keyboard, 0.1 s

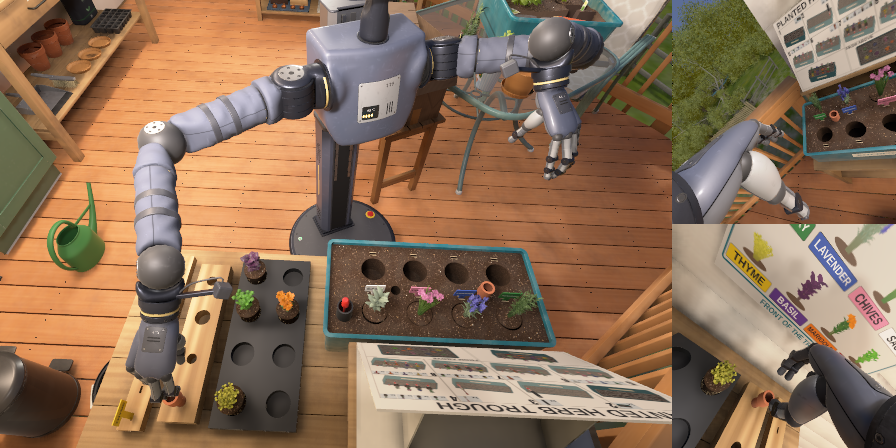R -272 696 141, -9 99 -11, -3 -12 -99, 36, tips 15 21 124, 23 73 125, 6 73 125, -10 40 66, -22 40 59. L 440 507 548, 0 100 0, -41 0 91, 96, tips 15 12 123, 21 -106 124, 4 -106 125, -13 -107 122, -28 -104 102. Base. Camera 1699, 3 82 57, 100 -4 0

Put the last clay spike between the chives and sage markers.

R> a11 f14 s7
